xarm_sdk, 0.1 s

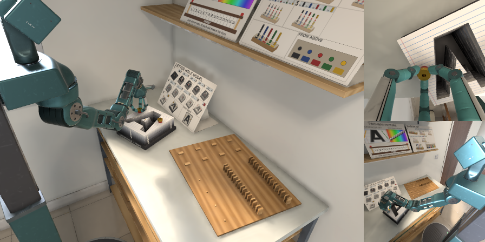R 552 335 948, 0 0 -100, -67 -74 0, 21, tips 0 -19 152, 15 9 151, -16 9 152. Base. Camera -88 -800 1713, 54 64 -55, 77 -64 1
arm.set_servo_cartesian([552.4, 334.9, 948.3, -179.9, 0.0, -42.1])
arm.set_gripper_position(118)
arm.move_thumb(0.0, -19.0, 151.9)
arm.move_index(15.5, 8.9, 151.3)
arm.move_middle(-16.3, 9.4, 151.6)
base.move(0.0, 0.0, 0.0)

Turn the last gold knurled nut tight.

arm.set_servo_cartesian([553.8, 334.9, 949.5, -180.1, 0.0, -42.6])
arm.set_gripper_position(147)
arm.move_thumb(0.0, 14.0, 130.4)
arm.move_index(-21.5, -12.1, 119.3)
arm.move_middle(21.6, -13.6, 118.6)
